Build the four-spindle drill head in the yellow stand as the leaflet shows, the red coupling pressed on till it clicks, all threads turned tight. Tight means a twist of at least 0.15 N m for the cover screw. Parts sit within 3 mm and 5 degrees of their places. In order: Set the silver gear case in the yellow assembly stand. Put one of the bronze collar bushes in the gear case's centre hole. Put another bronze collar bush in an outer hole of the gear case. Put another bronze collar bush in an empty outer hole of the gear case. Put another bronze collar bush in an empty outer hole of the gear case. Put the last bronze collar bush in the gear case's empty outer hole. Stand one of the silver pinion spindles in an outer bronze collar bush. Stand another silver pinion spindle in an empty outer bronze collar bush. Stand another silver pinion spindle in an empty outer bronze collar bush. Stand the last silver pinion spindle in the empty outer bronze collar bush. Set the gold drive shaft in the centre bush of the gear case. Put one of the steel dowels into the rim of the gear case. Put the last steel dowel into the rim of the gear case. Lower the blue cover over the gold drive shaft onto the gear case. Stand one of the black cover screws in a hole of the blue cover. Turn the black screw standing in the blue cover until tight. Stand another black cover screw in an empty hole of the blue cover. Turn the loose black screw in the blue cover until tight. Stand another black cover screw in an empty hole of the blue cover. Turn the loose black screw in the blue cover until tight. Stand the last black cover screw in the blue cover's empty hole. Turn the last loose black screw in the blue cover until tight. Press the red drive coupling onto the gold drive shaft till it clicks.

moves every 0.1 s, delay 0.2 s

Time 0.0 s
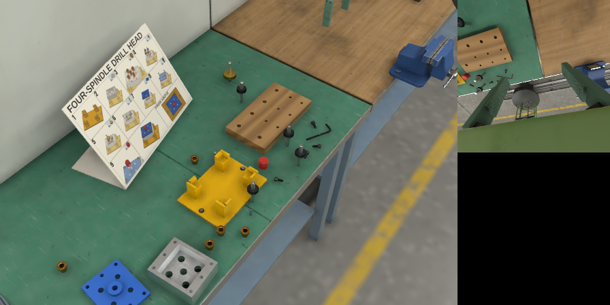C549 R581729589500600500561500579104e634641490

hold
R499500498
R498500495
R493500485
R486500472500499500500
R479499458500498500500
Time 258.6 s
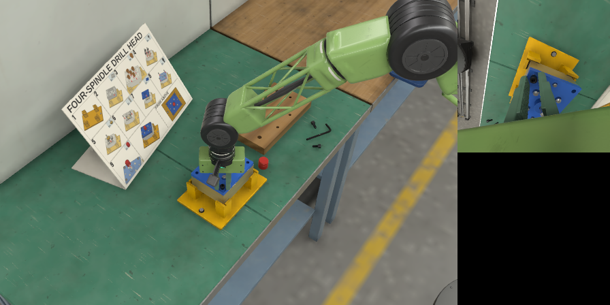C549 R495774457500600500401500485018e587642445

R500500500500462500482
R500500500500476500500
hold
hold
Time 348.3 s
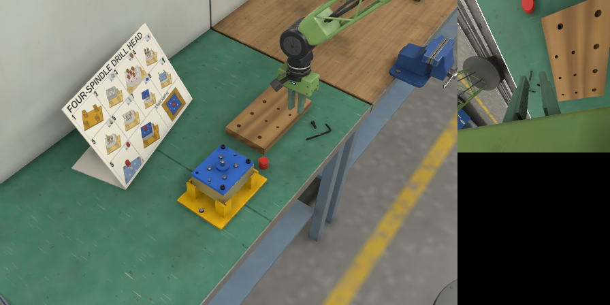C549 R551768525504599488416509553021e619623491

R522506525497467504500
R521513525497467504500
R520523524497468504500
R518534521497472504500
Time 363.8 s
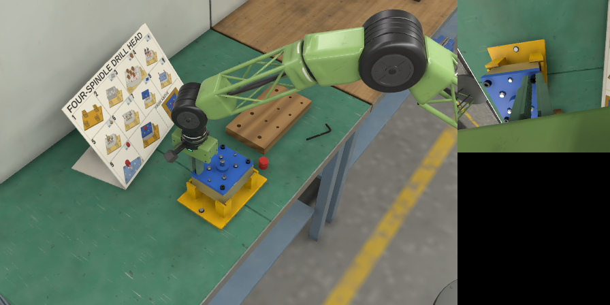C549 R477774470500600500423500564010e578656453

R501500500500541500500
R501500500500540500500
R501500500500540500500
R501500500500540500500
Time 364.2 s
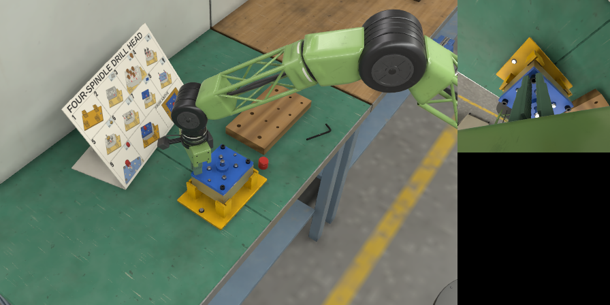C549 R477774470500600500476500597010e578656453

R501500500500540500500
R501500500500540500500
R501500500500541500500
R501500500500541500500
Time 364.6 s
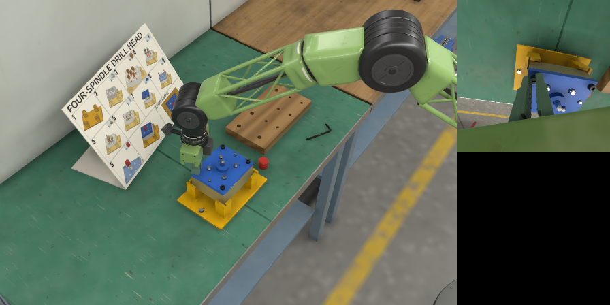C549 R477774470500600500536500593010e578656453

R501500500500540500500
R501500500500540500500
R501500500500540500500
R501500500500540500500
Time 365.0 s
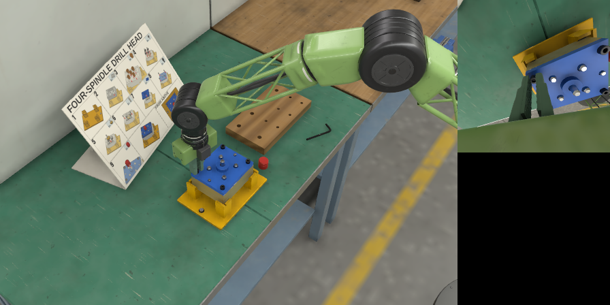C549 R477774470500600500584500555010e578656453

R501500500500540500500
R501500500500540500500
R501500500500541500500
R500500500500541500500
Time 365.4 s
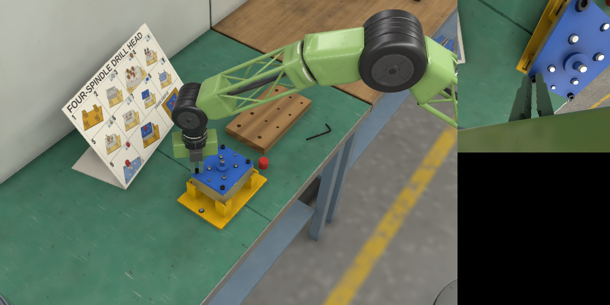C549 R477774470500600500600500496010e578656453

R500500500500540500500
R500500500500540500500
R500500500500540500500
R500500500500540500500
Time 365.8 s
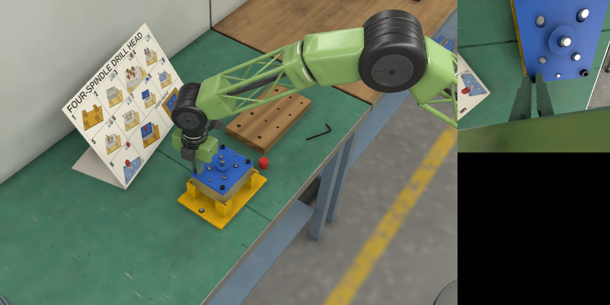C549 R478774470500600500579500438010e578656453

R500500500500541500500
R500500500500541500500
R500500500500535500510
R500500500500519500508
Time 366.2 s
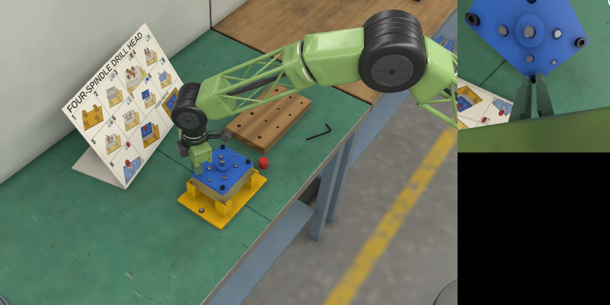C549 R478774470500600500528500404010e578656453

R500500500500506500500
hold
hold
hold
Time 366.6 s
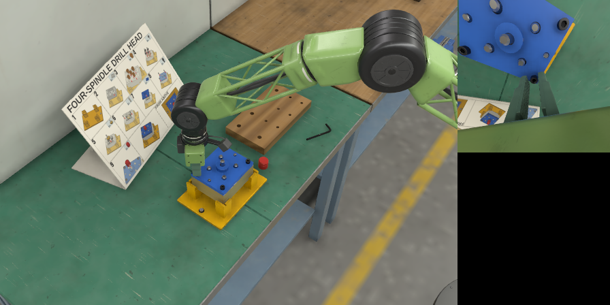C549 R478774470500600500503500400018e578656453

R500500500500483500500
R500500500500466500500
R500500500500461500500
R500500500500461500500
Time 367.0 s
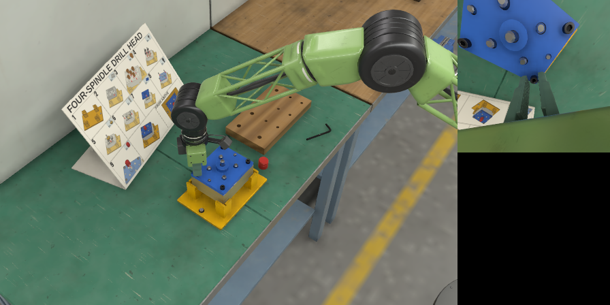C549 R478774470500600500528500404018e578656453

R500500500500461500500
R500500500500460500500
R500500500500460500500
R500500500500461500500
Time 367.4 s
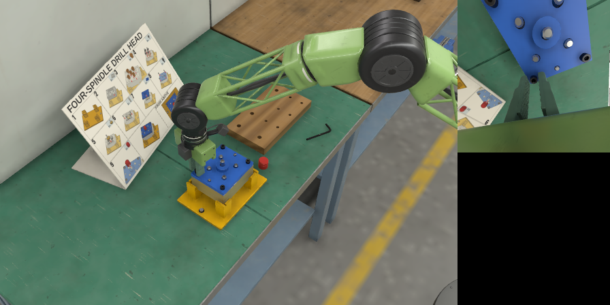C549 R478774470500600500578500437018e578656452

R500500500500461500500
R500500500500461500500
R500500500500461500500
R500500500500461500500
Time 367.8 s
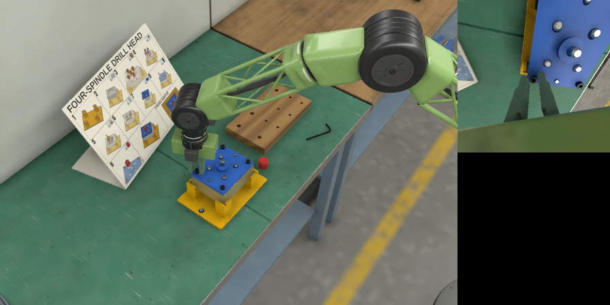C549 R478774470500600500600500492018e578656452

R500500500500461499500
R500500500500461499500
R500500500499461500500
R500500500499461500500
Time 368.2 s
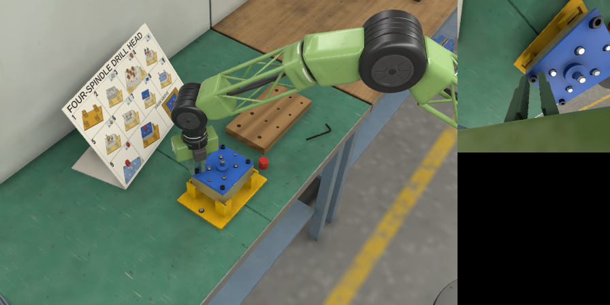C549 R478774470501600500586499550018e578656452

R500500500500461500500
R500501500500460500500
R500499500500460500500
R500500500500461500500
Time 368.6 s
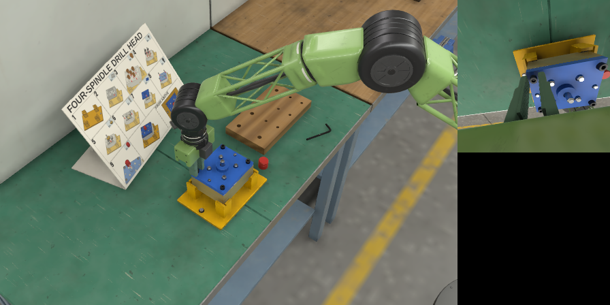C549 R478774470500600500542500591018e578656453

R500500500500461500500
R500500500500461500500
R500500500500461500500
R500500500500461500500
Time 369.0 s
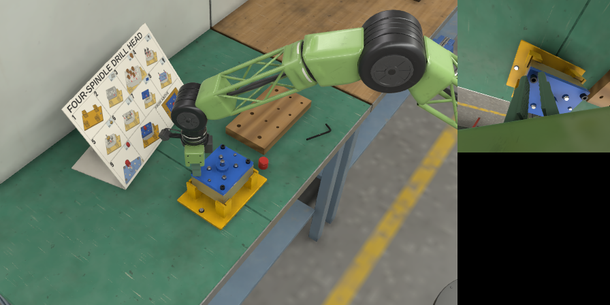C549 R478774470500600500483500599018e578656453

R500500500500461500500
R500500500500461500500
R500500500500461500500
R500500500500461500500
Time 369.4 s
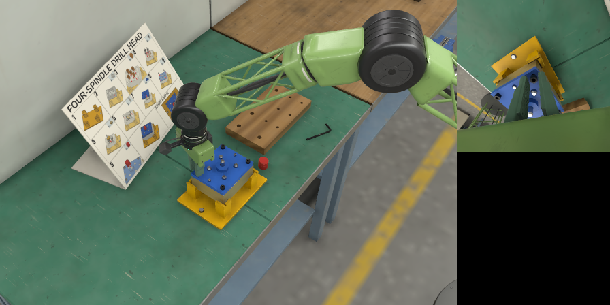C549 R478774470500600500436500577018e578656453

R500500500500461500500
R500500500500461500500
R500500500500460500500
R500500500500460500500
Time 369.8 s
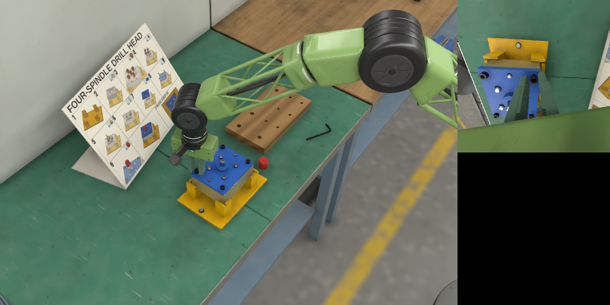C549 R478774470500600500402500520018e578656452

R500500500500461500500
R500500500500461500500
R500500500500463500482
R500500500500476500500
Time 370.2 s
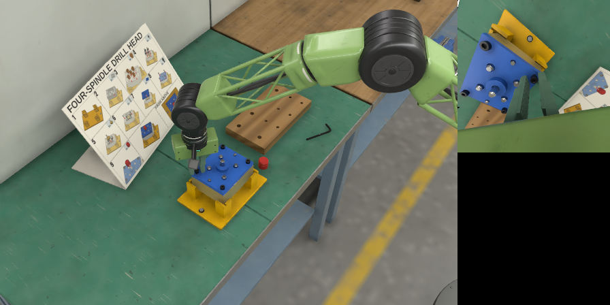C549 R478774470500600500408500460018e578656452

hold
hold
hold
hold
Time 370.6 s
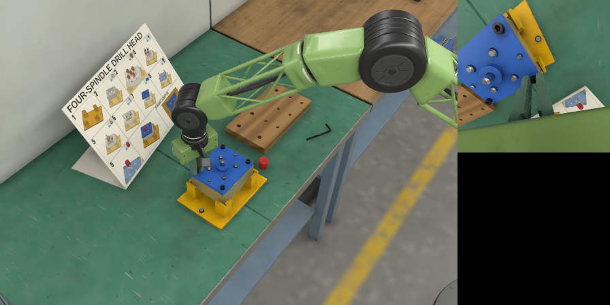C549 R478774470500600500419500441011e578656452

hold
hold
R500500500500516500500
R500500500500533500500
R500500500500539500500
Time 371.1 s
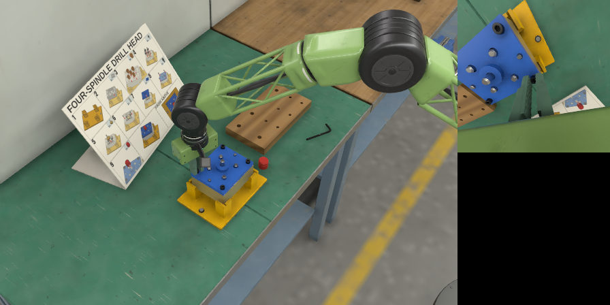C549 R478774470500600500417500444010e578656452

R500500500500539500500
R500500500500539500500
R500500500500540500500
R500500500500540500500
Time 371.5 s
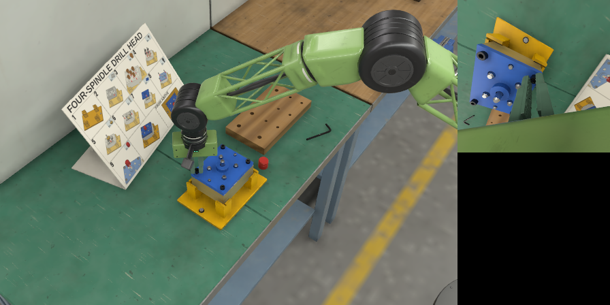C549 R478774470500600500400500508010e578656452

R500500500500539500500
R500500500500539500500
R500500500500539500500
R500500500500539500500
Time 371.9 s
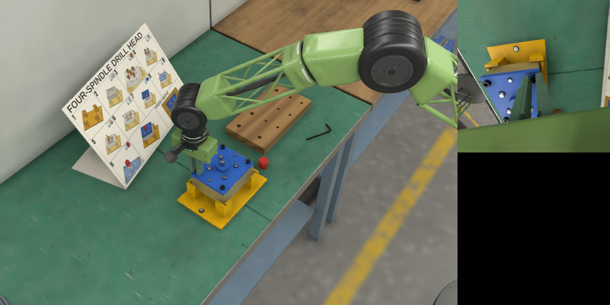C549 R477774470500600500423500563010e578656452

R501500500500539500500
R501500500500539500500
R501500500500539500500
R501500500500539500500
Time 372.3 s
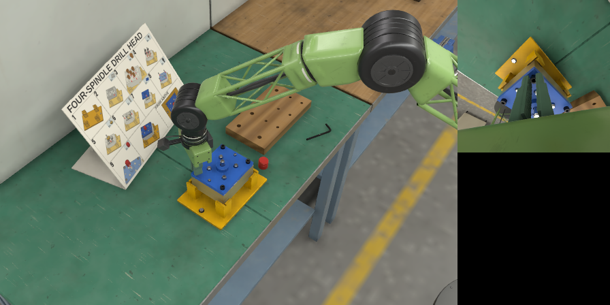C549 R477774470500600500472500596010e578656453

R501500500500540500500
R501500500500540500500
R501500500500539500500
R501500500500539500500
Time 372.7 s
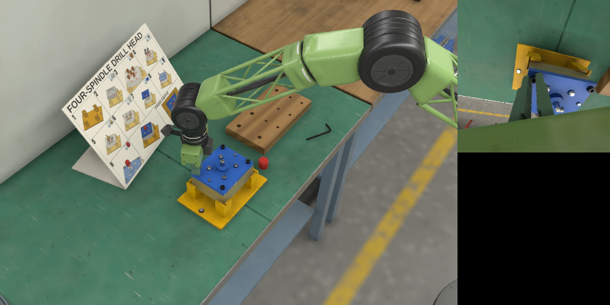C549 R477774470500600500532500595010e578656453

R501500500500539500500
R501500500500539500500
R501500500500539500500
R501500500500539500500
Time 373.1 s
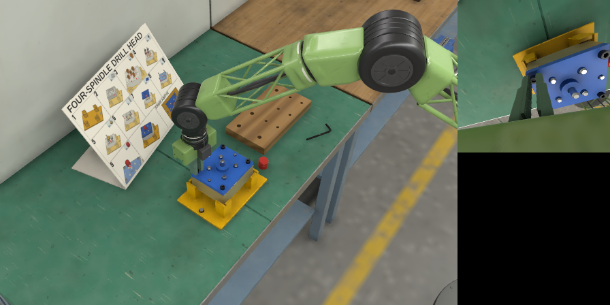C549 R477774470500600500580500560010e578656453

R501500500500539500500
R500500500500539500500
R500500500500540500500
R500500500500540500500
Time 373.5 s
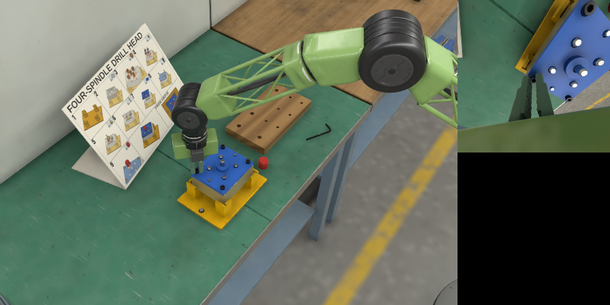C549 R477774470500600500600500504010e578656453

R500500500500539500500
R500500500500539500500
R500500500500539500500
R500500500500539500500
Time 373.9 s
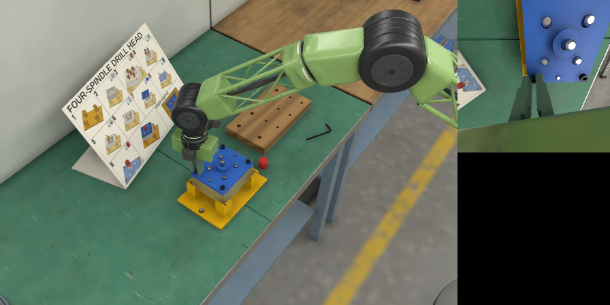C549 R478774470500600500584500446010e578656453

R500500500500539500500
R500500500500539500500
R500500500500539500500
R500500500500538500510
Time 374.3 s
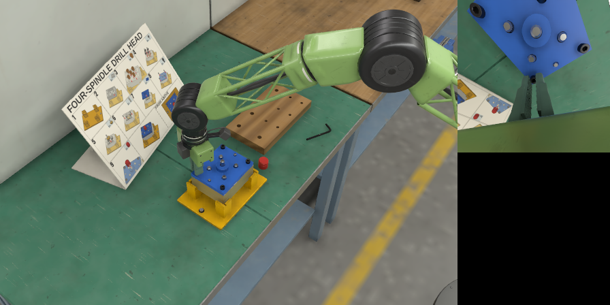C549 R478774470500600500539500408010e578656453

R500500500500524500508
R500500500500509500500
hold
hold
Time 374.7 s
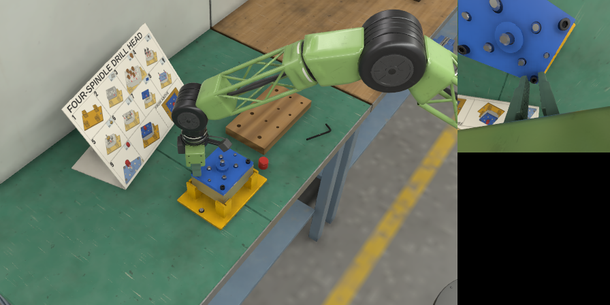C549 R478774470500600500503500400018e578656453

hold
R500500500500483500500
R500500500500466500500
R500500500500461500500
R500500500500461500500
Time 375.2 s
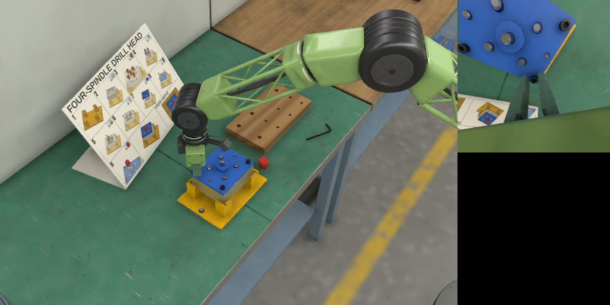C549 R478774470500600500520500402018e578656453

R500500500500460500500
R500500500500460500500
R500500500500461500500
R500500500500461500500
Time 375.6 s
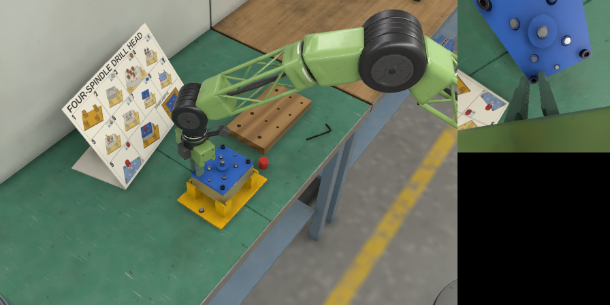C549 R478774470500600500567500426018e578656453

R500500500500461500500
R500500500500461500500
R500500500500461500500
R500500500500461500500
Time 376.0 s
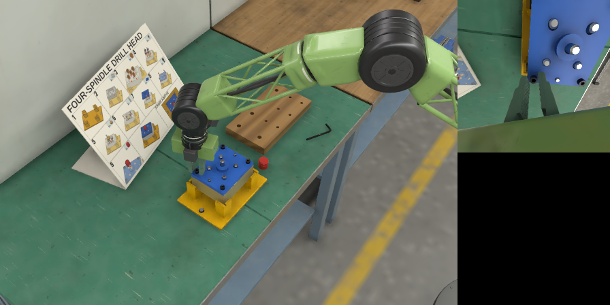C549 R478774470500600500599500485018e578656453

R500500500500461500500
R500500500500461500500
R500500500500461500500
R500500500500460500500
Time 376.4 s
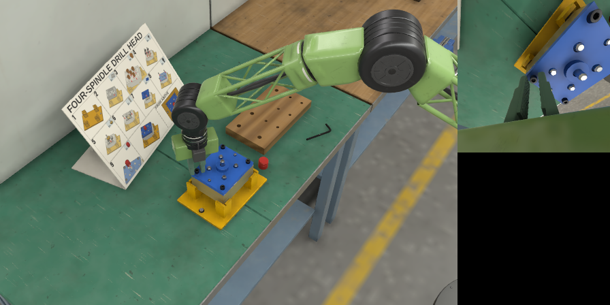C549 R478774470500600500590500543018e578656453

R500500500500460500500
R500500500500461500500
R500500500500461500500
R500500500500461500500
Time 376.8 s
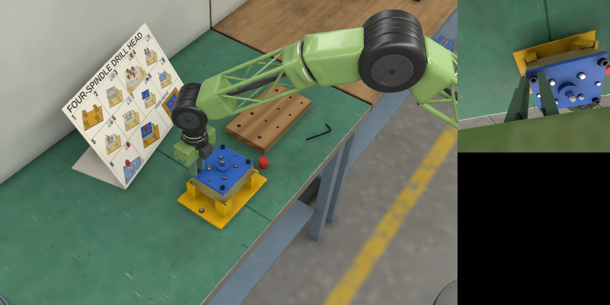C549 R478774470500600500549500587018e578656453

R500500500500461500500
R500500500500461500500
R500500500500461500500
R500500500500461500500
